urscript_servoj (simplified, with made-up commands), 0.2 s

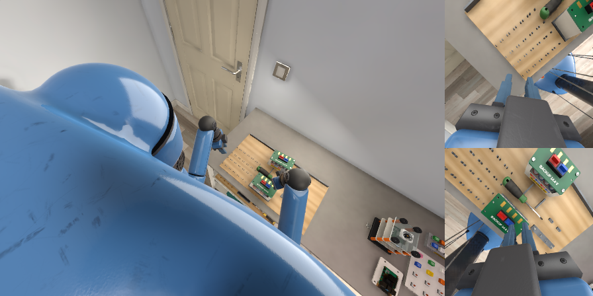R joints -31 -2 120 0 -104 -27, 404 -23 165, 20 13 -97, 83 -55 10, 16. L joints 28 -9 124 20 -110 -72, 377 293 155, 20 -26 -95, -78 -62 0, 30. Torso joints 766. Base. Camera 79 43 874, 36 32 -88, 66 -75 0
right: servoj([-0.5326, -0.0304, 2.0876, 0.0068, -1.8156, -0.4653])
right: rq_move(212)
left: servoj([0.4893, -0.1500, 2.1562, 0.3488, -1.9263, -1.2557])
left: rq_move(173)
set_torso([0.766])
set_base([0.000, 0.000, 0.0000])

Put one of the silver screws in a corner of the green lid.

right: servoj([-0.4514, -0.0593, 2.0823, 0.0002, -1.7752, -0.1799])
left: servoj([0.4887, -0.1490, 2.1548, 0.3481, -1.9258, -1.2554])
